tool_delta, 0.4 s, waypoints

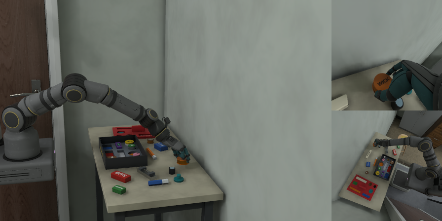R 77 654 1574, 30 91 28, 70 -1 -71, 27, tips 13 12 104, 13 66 105, 5 36 56. Base. Camera 703, 0 28 96, 100 -1 0

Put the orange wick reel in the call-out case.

R493397461496500498485t501512498i501489498m500500497 B500500500
